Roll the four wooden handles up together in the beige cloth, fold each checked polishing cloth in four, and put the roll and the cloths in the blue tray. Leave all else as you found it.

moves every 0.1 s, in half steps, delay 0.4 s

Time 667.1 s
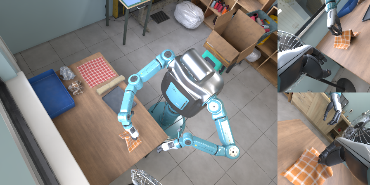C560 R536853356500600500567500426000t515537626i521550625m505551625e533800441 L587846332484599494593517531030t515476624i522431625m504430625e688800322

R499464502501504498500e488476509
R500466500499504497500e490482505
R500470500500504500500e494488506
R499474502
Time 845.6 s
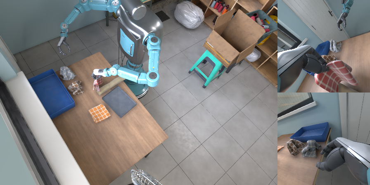C560 R388850534559556442422520440030t515524625i521569625m504570625e421796631 L459834461474597500597526498000t513463626i517447626m505448626e563783438

L480500444497468510500
L475500452497470510500
L471500459498474508500
L467502466499480506500
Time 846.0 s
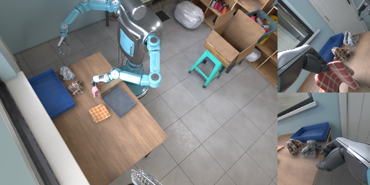C560 R388850534559556442422520440030t515524625i521569625m504570625e421796631 L457834446469595492592532522000t513463626i517447626m505448626e565786439

L468506469497486505500
L467508470497488505500
L467508470497488505500
L467510470498488503500
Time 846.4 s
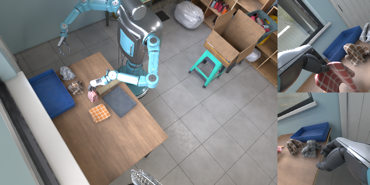C560 R388850534559556442422520440030t515524625i521569625m504570625e420796631 L451834436465593485584538538000t513463626i517447626m505448626e560790439

L468512471496490502500
L469512474495490504500
L469512474497490505500
L468512476498490503500e465508512
